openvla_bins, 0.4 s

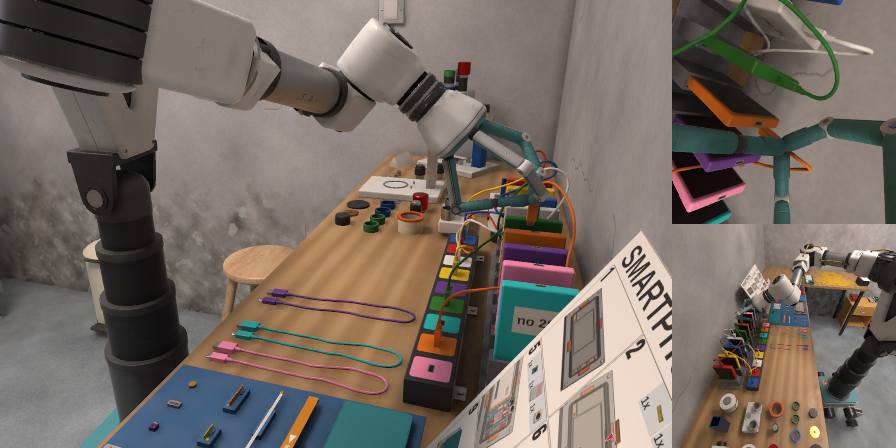R 272 -15 644, 75 66 6, 59 -63 -51, 0, tips 0 -5 164, 5 1 168, -8 2 168. Base. Camera 409, -1 -93 -36

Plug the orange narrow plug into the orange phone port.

130 130 127 128 128 126 0 128 128 128 128 128 128 128 128 128 128 128 128
